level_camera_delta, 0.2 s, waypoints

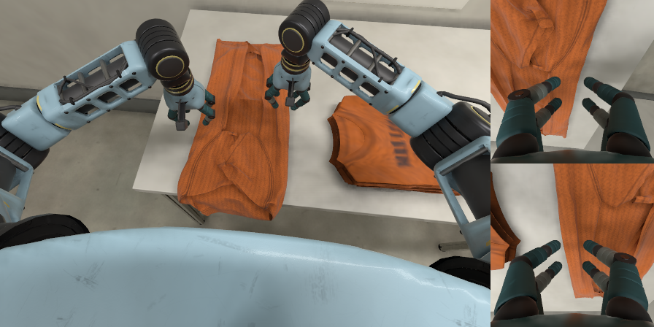R 108 480 401, 3 99 13, -99 1 13, 32, tips 19 -24 131, 19 24 131, -19 24 131, -19 -24 131. L -126 472 344, 2 99 16, -100 3 -3, 32, tips 18 24 131, 19 -24 131, -19 -24 131, -19 24 131. Base. Head 6 66. Camera 1391, 0 91 40, 100 0 0

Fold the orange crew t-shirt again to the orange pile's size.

R493504500498500500500t500500500i500500500m500500500r500500501 L500502475498521504501t500500500m500500500r500500501 B500500500 E500500
